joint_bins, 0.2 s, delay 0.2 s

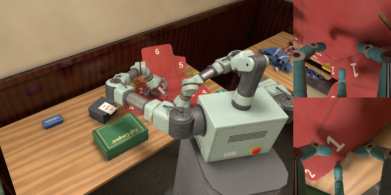R joints 90 1 -106 110 -129 80 75, 377 108 793, 12 17 -98, -96 -24 -16, 46, tips 0 -31 132, 27 20 133, -28 6 131. L joints 83 42 -97 83 -81 67 87, 556 150 820, 1 -57 -82, 23 80 -56, 72, tips 0 42 146, 39 -23 147, -39 -23 147. Torso joints 284. Base. Camera -541 458 1796, 73 -14 -67, -18 -98 0

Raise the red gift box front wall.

133 131 131 131 127 129 128 60 128 128 128 127 127 128 128 129 129 128 128 128 128 128 128 128 157 128 128 128 128 128 128 128 128 128 128 128 128 128
